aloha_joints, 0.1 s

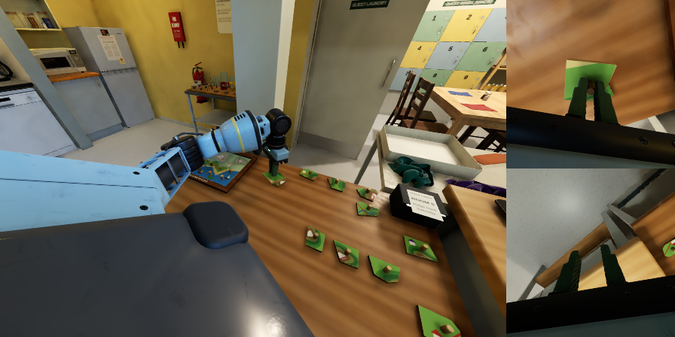R joints 126 76 -76 123 -76 107 -131, 385 -365 241, 0 0 -100, 0 100 0, 30. L joints 84 60 -47 86 73 -102 7, 529 460 89, 0 0 -100, 20 98 0, 11. Torso joints 397. Base. Head 56 38. Camera 166 71 514, 45 65 -61, 83 -56 0
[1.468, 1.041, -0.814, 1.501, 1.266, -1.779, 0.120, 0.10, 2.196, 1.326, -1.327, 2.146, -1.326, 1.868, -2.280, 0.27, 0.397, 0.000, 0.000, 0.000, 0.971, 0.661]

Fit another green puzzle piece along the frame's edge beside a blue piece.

[1.449, 1.150, -0.808, 1.433, 1.308, -1.732, 0.163, 0.00, 2.198, 1.325, -1.326, 2.146, -1.326, 1.870, -2.279, 0.27, 0.396, 0.000, 0.000, 0.000, 0.969, 0.661]
